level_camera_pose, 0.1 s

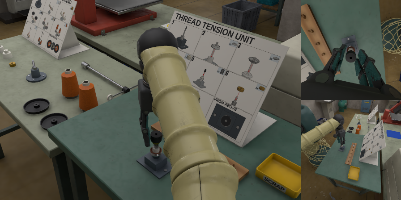R 14 515 641, 0 100 1, -99 0 -16, 36. Camera 620, 0 54 84, 100 0 0
R503629410500600501401500484036

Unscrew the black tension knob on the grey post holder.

R504629410500600501404500529036
